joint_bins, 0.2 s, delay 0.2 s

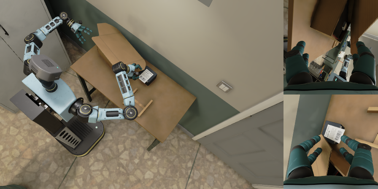R joints 74 52 -63 115 -137 100 37, 560 -261 211, 61 -30 -74, -79 -32 -52, 49, tips 19 -32 131, 19 32 131, -19 32 131, -19 -33 131. L joints 57 56 -49 67 -50 82 -65, 559 269 165, 13 -88 -46, 33 -40 86, 112, tips 19 70 129, 19 -70 129, -19 -70 129, -19 70 129. Torso joints 690. Base. Camera -50 -628 1486, 35 17 -92, 62 -78 10

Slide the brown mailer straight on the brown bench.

127 149 137 139 140 124 121 113 128 128 128 128 128 128 128 128 128 128 128 128 128 128 128 128 128 128 128 255 128 128 128 128 128 128 128 128 128 128 128 128 128 128 128 128
